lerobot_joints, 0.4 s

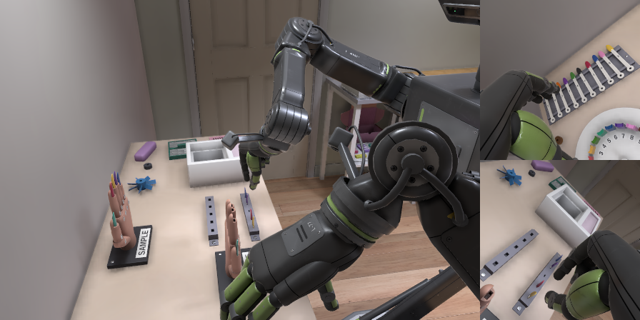R joints 118 10 -115 95 -85 106 -29, 469 -107 195, 5 -9 -99, 25 -96 10, 7, tips 15 31 125, 15 62 126, 7 43 72, -10 40 65, -21 39 58. L joints 70 54 -35 110 63 -102 37, 495 298 270, 0 0 -100, -100 0 0, 96, tips 15 12 123, 21 -106 124, 4 -106 125, -13 -107 122, -28 -104 102. Torso joints 354. Base. Camera 569 554 609, -10 -87 -47, -99 13 -3
{"right_j1.pos": 118.0, "right_j2.pos": 10.0, "right_j3.pos": -115.4, "right_j4.pos": 95.4, "right_j5.pos": -85.0, "right_j6.pos": 106.5, "right_j7.pos": -29.5, "right_grip.pos": 7, "right_thumb_x.pos": 14.9, "right_thumb_y.pos": 31.0, "right_thumb_z.pos": 124.7, "right_index_x.pos": 15.3, "right_index_y.pos": 62.4, "right_index_z.pos": 125.6, "right_middle_x.pos": 6.6, "right_middle_y.pos": 43.3, "right_middle_z.pos": 72.3, "right_ring_x.pos": -10.0, "right_ring_y.pos": 40.4, "right_ring_z.pos": 65.1, "right_little_x.pos": -21.2, "right_little_y.pos": 39.4, "right_little_z.pos": 58.4, "left_j1.pos": 69.5, "left_j2.pos": 54.3, "left_j3.pos": -34.8, "left_j4.pos": 109.6, "left_j5.pos": 62.8, "left_j6.pos": -102.3, "left_j7.pos": 36.9, "left_grip.pos": 100, "left_thumb_x.pos": 15.0, "left_thumb_y.pos": 12.0, "left_thumb_z.pos": 123.1, "left_index_x.pos": 21.1, "left_index_y.pos": -105.6, "left_index_z.pos": 124.2, "left_middle_x.pos": 4.0, "left_middle_y.pos": -106.2, "left_middle_z.pos": 125.3, "left_ring_x.pos": -12.6, "left_ring_y.pos": -106.9, "left_ring_z.pos": 121.5, "left_little_x.pos": -28.2, "left_little_y.pos": -104.4, "left_little_z.pos": 102.2, "t1.pos": 353.6, "forward.pos": 0.0, "left.pos": 0.0, "turn_left.pos": 0.0}

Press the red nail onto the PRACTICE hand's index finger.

{"right_j1.pos": 114.8, "right_j2.pos": 7.6, "right_j3.pos": -121.4, "right_j4.pos": 84.0, "right_j5.pos": -70.5, "right_j6.pos": 109.8, "right_j7.pos": -11.5, "right_grip.pos": 7, "right_thumb_x.pos": 15.1, "right_thumb_y.pos": 31.0, "right_thumb_z.pos": 124.7, "right_index_x.pos": 14.9, "right_index_y.pos": 62.8, "right_index_z.pos": 125.5, "right_middle_x.pos": 6.6, "right_middle_y.pos": 43.3, "right_middle_z.pos": 73.7, "right_ring_x.pos": -10.0, "right_ring_y.pos": 40.5, "right_ring_z.pos": 65.8, "right_little_x.pos": -21.2, "right_little_y.pos": 39.4, "right_little_z.pos": 59.7, "left_j1.pos": 69.4, "left_j2.pos": 54.4, "left_j3.pos": -34.8, "left_j4.pos": 109.7, "left_j5.pos": 62.8, "left_j6.pos": -102.2, "left_j7.pos": 36.9, "left_grip.pos": 100, "left_thumb_x.pos": 15.0, "left_thumb_y.pos": 11.9, "left_thumb_z.pos": 123.1, "left_index_x.pos": 21.1, "left_index_y.pos": -105.6, "left_index_z.pos": 124.2, "left_middle_x.pos": 4.0, "left_middle_y.pos": -106.2, "left_middle_z.pos": 125.3, "left_ring_x.pos": -12.6, "left_ring_y.pos": -106.9, "left_ring_z.pos": 121.5, "left_little_x.pos": -28.2, "left_little_y.pos": -104.3, "left_little_z.pos": 102.2, "t1.pos": 354.5, "forward.pos": 0.0, "left.pos": 0.0, "turn_left.pos": 0.0}
